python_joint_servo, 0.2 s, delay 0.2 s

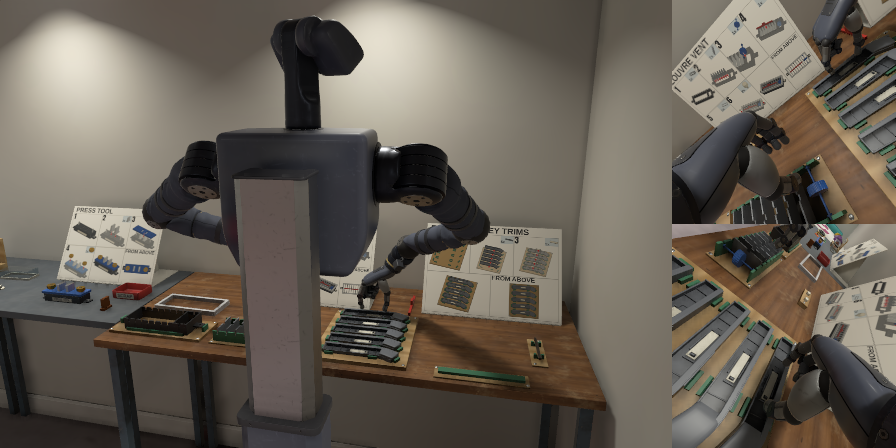R joints 58 22 -89 59 107 -46 -70, 543 -53 49, 0 0 -100, 0 100 0, 35, tips 18 13 125, 15 84 126, 6 43 75, -10 41 66, -21 39 59. L joints 52 50 -101 130 7 -77 94, 380 150 123, 0 0 -100, -100 4 0, 44, tips 15 -18 124, 21 -76 125, 4 -76 125, -13 -77 122, -28 -79 109. Torso joints 841. Base. Camera -929 -317 705, 94 24 -25, 25 -97 -2
right.servo_j([1.018, 0.383, -1.557, 1.038, 1.872, -0.810, -1.226])
right.gripper.move(0.035)
right.move_thumb(0.018, 0.013, 0.125)
right.move_index(0.015, 0.084, 0.126)
right.move_middle(0.006, 0.043, 0.075)
right.move_ring(-0.010, 0.041, 0.066)
right.move_little(-0.021, 0.039, 0.059)
left.servo_j([0.910, 0.881, -1.757, 2.264, 0.115, -1.337, 1.634])
left.gripper.move(0.044)
left.move_thumb(0.015, -0.018, 0.124)
left.move_index(0.021, -0.076, 0.125)
left.move_middle(0.004, -0.076, 0.125)
left.move_ring(-0.013, -0.077, 0.122)
left.move_little(-0.028, -0.079, 0.109)
torso.move(0.841)
base.move(0.000, 0.000, 0.000)

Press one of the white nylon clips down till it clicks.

right.gripper.move(0.029)
right.move_thumb(0.060, 0.100, 0.077)
right.move_index(0.026, 0.139, 0.102)
right.move_middle(0.004, 0.147, 0.108)
right.move_ring(-0.018, 0.136, 0.106)
right.move_little(-0.040, 0.111, 0.094)
